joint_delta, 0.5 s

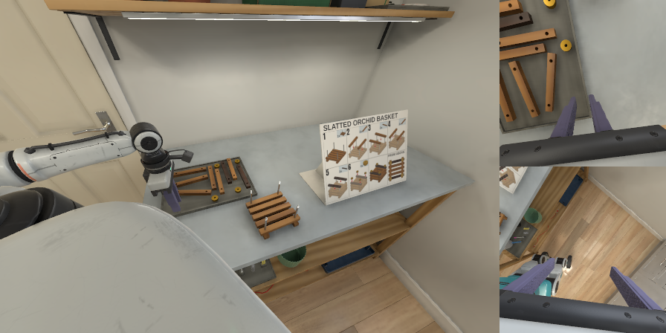R joints -10 132 36 92 -46 105 -154, 366 -352 410, 0 0 -100, 0 -100 0, 128. L joints 103 119 -110 128 80 -87 -20, 220 484 55, 0 0 -100, -52 -85 0, 29. Torso joints 392. Base. Head 43 40. Camera 132 58 521, 56 52 -64, 68 -73 0

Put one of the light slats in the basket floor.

R501500500500500501500500 L518425499363523505277500 B500500500
